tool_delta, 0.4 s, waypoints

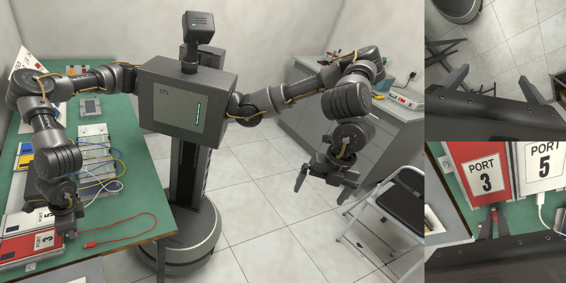R -334 737 439, 0 100 0, -41 0 91, 11. L 371 492 466, 0 100 0, 96 0 -27, 110. Base. Camera 765, 8 60 80, 99 -14 0

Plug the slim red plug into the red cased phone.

R508501500500500499489 L500500501 B500500500
